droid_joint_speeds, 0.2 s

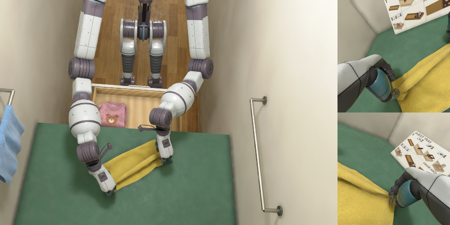R joints 45 15 -20 61 38 -55 -22, 867 -182 830, 7 4 -100, 88 46 8, 0, tips 22 49 154, 32 66 155, 6 63 153. L joints 37 13 -36 91 2 -92 57, 711 73 867, -10 -5 -99, -91 -40 11, 30, tips 21 -33 153, 30 -83 154, 6 -83 154. Torso joints 569. Base. Camera 1246 -87 2385, -45 13 -88, 6 99 11

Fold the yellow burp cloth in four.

[0.00, 0.00, 0.00, 0.00, 0.00, 0.00, 0.00, 1.00, 0.000, 0.000, 0.000, 0.000, 0.000, 0.000, 0.000, 0.000, 0.000, 0.17, -0.01, 0.06, -0.21, 0.16, 0.11, -0.22, 0.74, 0.000, 0.000, 0.000, 0.000, 0.000, 0.000, 0.000, 0.000, 0.000, 0.000, 0.000, 0.000, 0.00]
